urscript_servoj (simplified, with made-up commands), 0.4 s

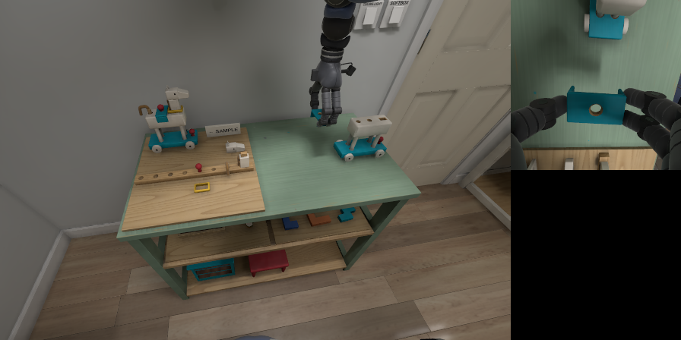R joints 123 33 -124 99 -74 28 -38, 776 -234 168, -8 -1 -100, -99 -15 8, 62, tips 0 -43 170, 15 42 173, -15 41 172. Torso joints 534. Camera 137 -7 589, 68 -1 -73, -2 -100 0
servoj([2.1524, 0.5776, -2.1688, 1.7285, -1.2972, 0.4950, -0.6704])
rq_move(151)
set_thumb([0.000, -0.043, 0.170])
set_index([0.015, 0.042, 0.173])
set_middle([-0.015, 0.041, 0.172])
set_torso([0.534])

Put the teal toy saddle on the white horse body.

servoj([2.2425, 0.6434, -2.3107, 1.6735, -1.3178, 0.5517, -0.8526])
rq_move(176)
set_thumb([0.000, -0.034, 0.168])
set_index([0.015, 0.036, 0.172])
set_middle([-0.015, 0.035, 0.171])
